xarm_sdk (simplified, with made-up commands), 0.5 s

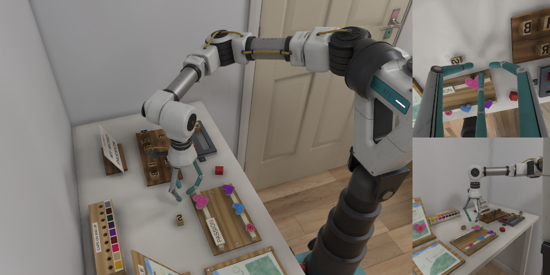R 510 -196 56, 0 -1 -100, -69 -73 1, 33, tips 0 -29 200, 26 14 200, -9 6 200. Base. Camera 655 490 892, -23 -72 -66, -95 30 0
arm.set_servo_cartesian([509.9, -196.5, 55.6, 179.7, -0.1, -43.3])
arm.set_gripper_position(162)
arm.move_thumb(0.0, -28.9, 199.8)
arm.move_index(25.6, 14.3, 200.1)
arm.move_middle(-9.5, 5.5, 199.6)
base.move(0.0, 0.0, 0.0)

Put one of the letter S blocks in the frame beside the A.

arm.set_servo_cartesian([534.7, -133.0, 46.4, 180.1, -0.2, -29.3])
arm.move_thumb(0.0, -29.7, 199.8)
arm.move_index(26.4, 14.9, 200.0)
arm.move_middle(-9.7, 5.0, 199.2)
